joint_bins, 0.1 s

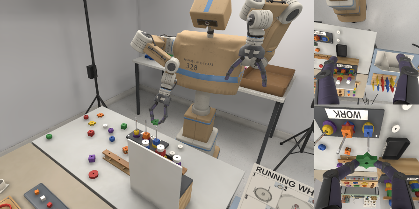R joints 108 5 -118 113 -71 -17 117, 416 -137 986, 44 -9 -89, 18 98 0, 29, tips 0 -23 146, 0 22 146. L joints 157 15 -136 87 -78 62 52, 376 253 1283, 3 0 -100, -1 100 0, 126, tips 0 75 146, 0 -74 147. Torso joints 575. Base. Camera 1281 289 1630, -78 -38 -49, -44 90 1

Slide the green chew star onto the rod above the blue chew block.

128 127 128 129 127 128 129 29 128 128 128 128 128 128 128 128 128 128 128 128 128 255 128 128 128 128 128 128 128 128 128 128
